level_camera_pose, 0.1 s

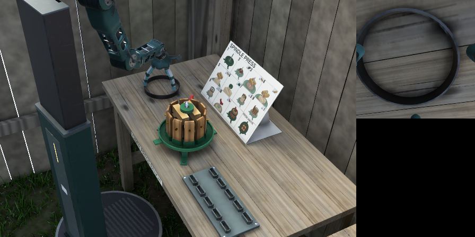R -72 1240 1840, 2 100 3, -26 3 -96, 148, tips 0 -85 153, 72 42 152, -73 42 152. Base. Camera 1302, 0 63 78, 100 -1 0
R482810710502600503474503404148t500500500i500500500m500500500 B500500500

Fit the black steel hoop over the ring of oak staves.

R482813714500600500473500404148t500500499m499500500
